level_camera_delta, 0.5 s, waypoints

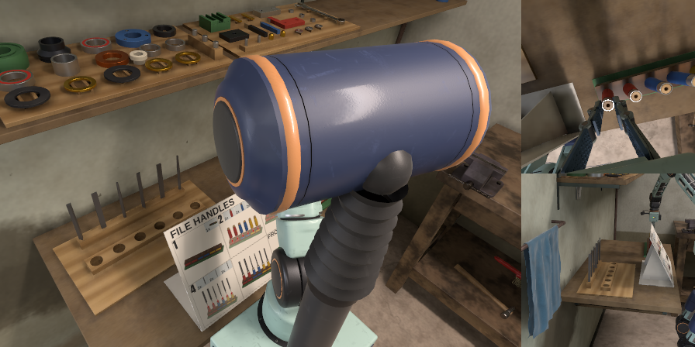R 235 800 892, 0 100 -1, 73 1 68, 24. Base. Camera 942, 6 65 75, 100 -9 0

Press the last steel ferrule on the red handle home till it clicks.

R500506500500500500476
